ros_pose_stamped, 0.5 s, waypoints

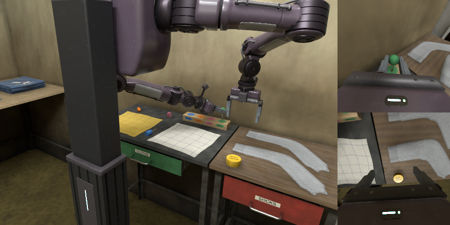R 394 -327 960, 0 0 -100, 0 -100 0, 110. L 587 -174 897, 67 -65 -36, -70 -71 -1, 27. Base. Camera -557 -554 1327, 79 49 -36, 53 -85 1
right_pose: {position: {x: 0.3935, y: -0.3271, z: 0.9598}, orientation: {x: -1.000, y: 0.000, z: 0.001, w: 0.001}}
right_gripper: {position: 0.1100}
left_pose: {position: {x: 0.5873, y: -0.1745, z: 0.8974}, orientation: {x: 0.762, y: -0.314, z: 0.525, w: 0.211}}
left_gripper: {position: 0.0273}
base: {forward: 0.0000, left: 0.0000, turn_left: 0.000}

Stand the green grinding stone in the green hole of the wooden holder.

right_pose: {position: {x: 0.3936, y: -0.3272, z: 0.9596}, orientation: {x: -1.000, y: 0.000, z: 0.001, w: 0.001}}
left_pose: {position: {x: 0.5922, y: -0.1751, z: 0.8868}, orientation: {x: 0.763, y: -0.314, z: 0.525, w: 0.211}}
left_gripper: {position: 0.0001}
